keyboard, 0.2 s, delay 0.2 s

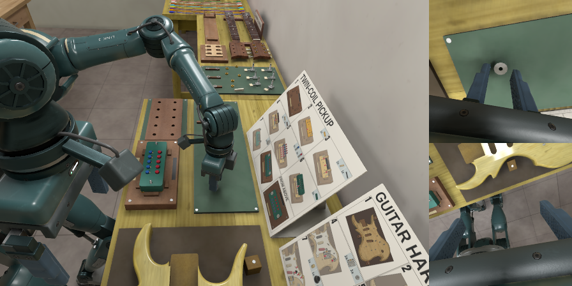R -148 308 177, 0 100 0, -7 0 -100, 110. L 33 579 472, 0 100 0, 33 0 95, 31. Base. Camera 1471, 3 68 73, 100 -5 0

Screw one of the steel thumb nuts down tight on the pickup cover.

L> f6
